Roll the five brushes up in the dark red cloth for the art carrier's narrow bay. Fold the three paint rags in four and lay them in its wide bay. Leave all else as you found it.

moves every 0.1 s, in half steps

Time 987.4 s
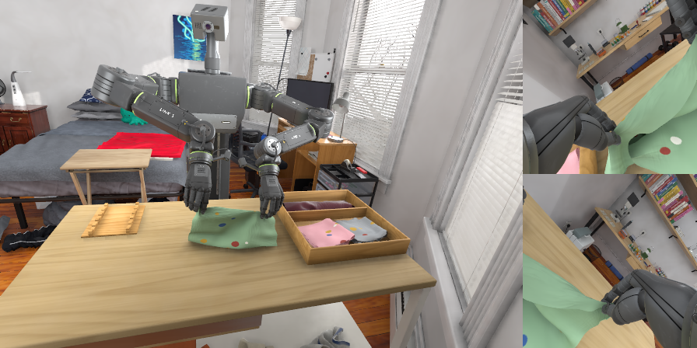C522 R468589400489599492526495404000t513538603i519546607m502542604r489539602l477540592e396519442 L511600416491599493469504595000t513469605i518457606m502458606r489462602l477460592e559542496

L500498502
hold
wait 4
R500492498 L499490496500500498500
R499482492 L500478490e494484489
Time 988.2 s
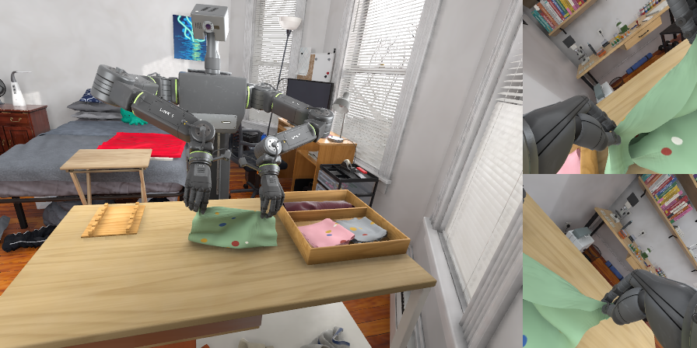C522 R468589400489599492526495404000t513538603i519546607m502542604r489539602l477540592e396519442 L511599416491599493469504595000t513469605i518457606m502458606r489462602l477460592e559542496

R497468484502500498500 L502460479502502498500e493470485
R496456476 L505444473502504498500
R496444468501500496500 L508430464501504496500
R495438464e497472505 L506422458501504496500
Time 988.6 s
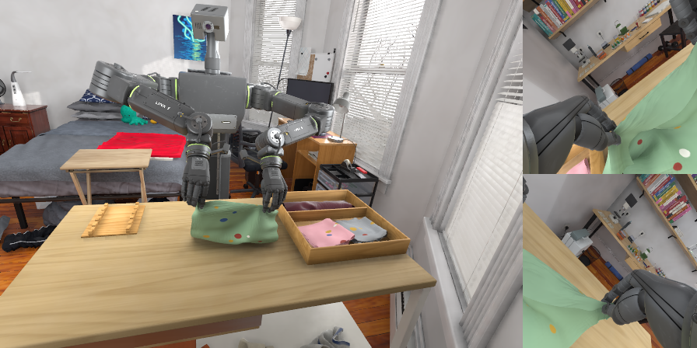C522 R467582395491599493526495403000t513538603i519546607m502542604r489539602l477540592e395517442 L512590411493600494470504595000t513469605i518457606m502458606r489462602l477460592e558536494

R497436464499500496500 L506422456499504496500
R497438464501500496500 L506426456
R499440464 L508430458500502498500
R499442464 L508432456500502498500
